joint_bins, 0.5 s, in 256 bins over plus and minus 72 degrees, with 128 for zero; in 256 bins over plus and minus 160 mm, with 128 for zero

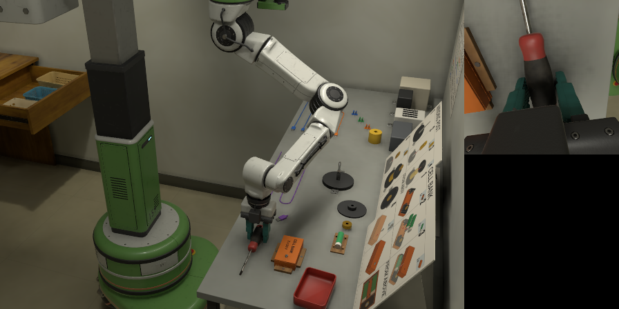R joints 4 63 113 98 -58 -74 -19, 500 -333 14, 0 0 -100, -100 6 0, 39. Torso joints 533. Base. Camera 774 -1530 1008, -24 83 -50, 96 28 -1

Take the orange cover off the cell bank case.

128 129 127 131 127 126 127 124 128 128 128 128
